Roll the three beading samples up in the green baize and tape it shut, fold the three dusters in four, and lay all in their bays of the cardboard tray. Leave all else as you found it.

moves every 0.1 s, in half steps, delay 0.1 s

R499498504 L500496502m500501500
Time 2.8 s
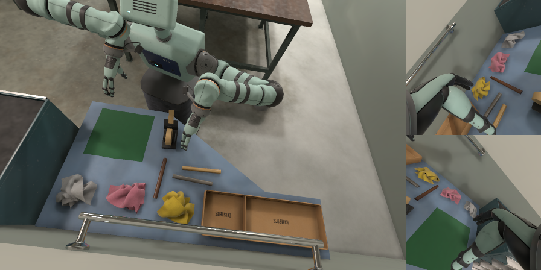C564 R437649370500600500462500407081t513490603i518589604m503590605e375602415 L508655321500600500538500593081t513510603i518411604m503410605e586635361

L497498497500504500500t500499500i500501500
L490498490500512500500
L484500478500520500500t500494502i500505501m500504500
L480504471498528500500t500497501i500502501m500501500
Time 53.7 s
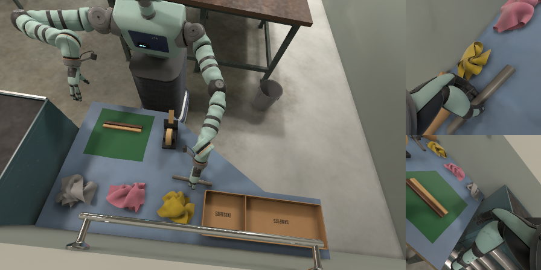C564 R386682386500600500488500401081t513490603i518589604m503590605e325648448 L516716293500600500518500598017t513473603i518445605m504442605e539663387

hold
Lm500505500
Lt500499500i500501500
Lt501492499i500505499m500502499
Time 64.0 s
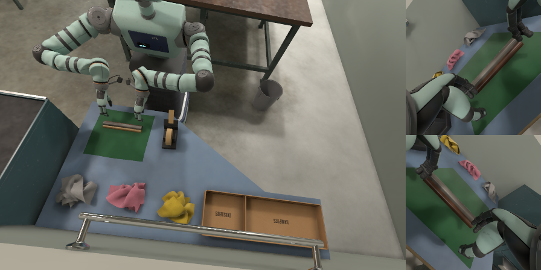C564 R407708379500600500488500401043t513513605i517575605m504563605e339671426 L448709373500600500512500599032t512483604i518439606m503438605e522647382

R502498500t500501500
Rt500511498m500496499
Rt500501500m500499500
R502498502t500504500i500496500m500499500 L502498502
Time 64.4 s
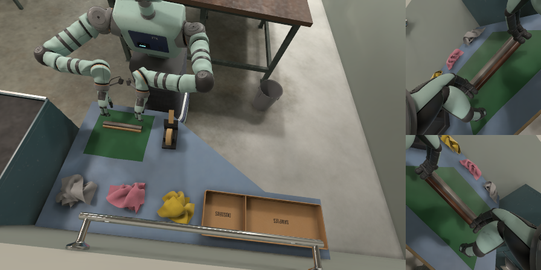C564 R407710378500600500488500401034t513517604i518565605m504561605e340673426 L448710373500600500512500599032t512483604i518439606m503438605e522647382

R502502500t500497501i500497500m500502501 L502504502
R502508500t500498500 L502510500
R502516500m500501500 L502516500
R500520500 L502518500
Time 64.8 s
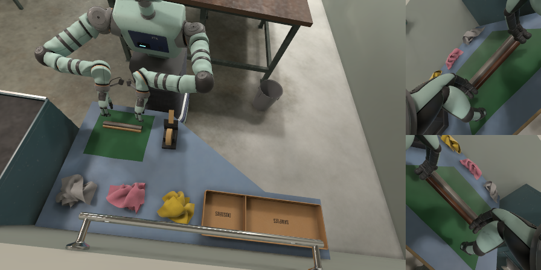C564 R408711378500600500488500401031t513518605i517561605m504561605e340673426 L448711373500600500512500599032t512483604i518439606m503438605e522649382

R500516500 L502514500
R502510500 L502510500
hold
hold
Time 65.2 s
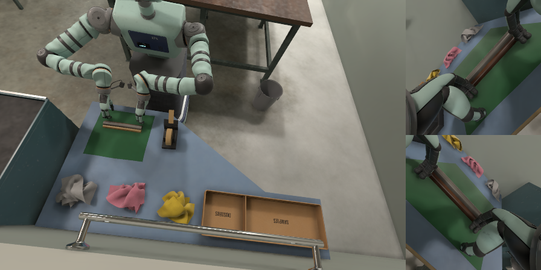C564 R407715378500600500488500401032t513517604i517561605m504562605e340676427 L448715373501600500512500599032t512483604i518439606m503438605e522652382

hold
hold
L502498502
R500498502 L502500502
R502500502 L500502500
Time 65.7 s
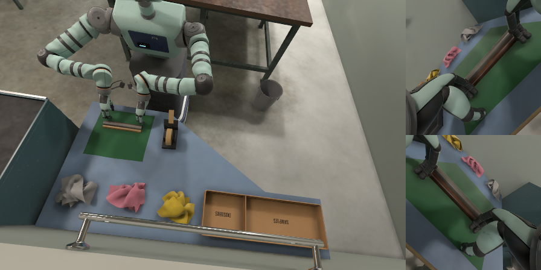C564 R408715378500600500488500401032t513517604i517561605m504562605e340676427 L448716373500600500512500599032t512483604i518439606m503438605e522652382

L500502500
L502502502i500499500
R500498500
R500500500t500503500i500498500m500499500 Lt501496500i500503500m500501500
R500500498t500510498i500494499m500497499 L500502498t501488498i500508499m500504499
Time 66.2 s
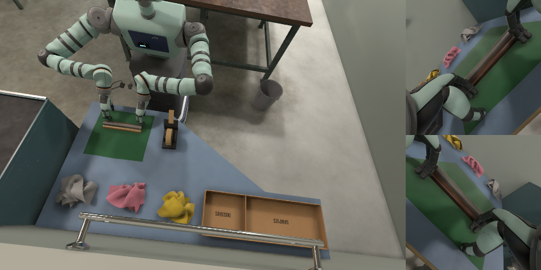C564 R407716378500600500488500401032t513517604i517561605m504561605e340677428 L448716373500600500512500599031t512483604i518439605m503439605e522652382

R501500496t501518496i500489498m500494499 Lt502481495i500513497m500507498
Rt502521494i500486496m500493498 L500502498t502480494i499514496m500508498
R500498498i500488497m500493499 L500500498i499511497m500506499
R500498498t501509497i500492498m500495499 L500500498t500492497i500507498m500504499
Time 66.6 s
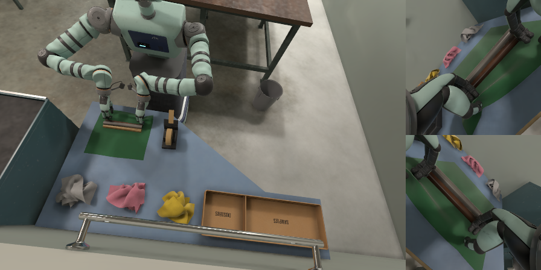C564 R407716377500600500488500401008t514533601i518551603m504556604e340677427 L448716372500600500512500599006t514466600i518450603m503445603e522653382

R500498498t498487505i500507503m500502502 Lt500493498i500507498m500504500
R500500498t498489505i500506503m500503502 L502500498
R501500496t499497502i500501501m500500501 L501500496t501492497i500508498m500503500
R501502496t500496501i500504501m500501501 L501502496t501491497i500509498m500503500
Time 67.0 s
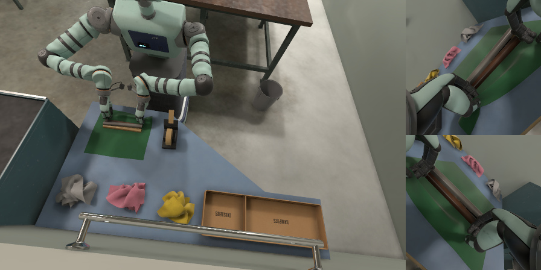C564 R407716376500600500488500401007t513531603i518549604m504553604e340677427 L448716371500600500512500599000t514463600i517452603m503450603e522653382

R501504494t500505499i500499500m500499500 L501502494t501490496i499509497m500503499
R499504494t501513496i500494498m500497499 L499502494t501489496i499509497m500503500
R499502494t502518493i500491497m500496499 L499502494t501488495i499510496
Ri499492497m500497499
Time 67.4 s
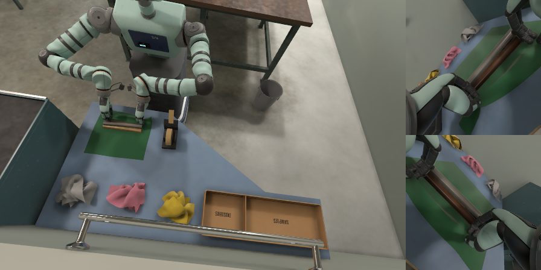C564 R407716375500600500488500401001t513535602i518547603m504550603e341677427 L448716370500600500512500599000t514464601i517453604m503454602e522653382

R500502500i499492497m500497499 L502504498i500511496m500502499
R500502500 Lt501487495
Rt502509496 L502502500i499511496
Ri500492497m500497499
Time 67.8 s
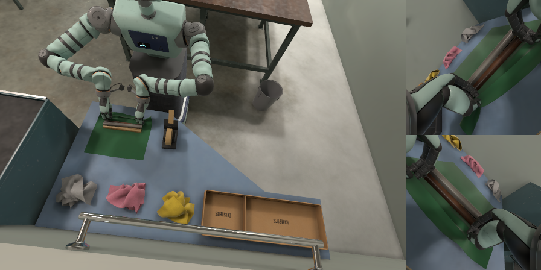C564 R407716374500600500488500401000t512541600i517545603m504548603e341677427 L448716370500600500512500599000t514464601i519454604m503455602e522653382

Lm501502500
Rt503510496 Lt501486494i499512495
Ri499492497
Rt503510496
